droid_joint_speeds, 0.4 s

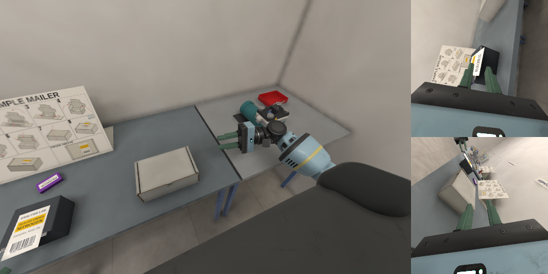R joints 36 45 -13 98 127 -64 28, 481 -221 929, 21 97 -9, 30 2 95, 30. L joints 67 98 -100 109 -133 -47 -66, 371 430 865, 77 -61 -20, -26 -1 -97, 26. Torso joints 424. Base. Camera 179 -31 1333, 63 -27 -73, -39 -92 0

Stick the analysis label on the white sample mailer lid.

[0.00, 0.00, 0.00, 0.00, 0.00, 0.00, 0.00, 0.73, 0.04, -0.16, 0.07, 0.00, 0.11, 0.18, -0.08, 0.76, 0.000, 0.000, 0.000, 0.000]
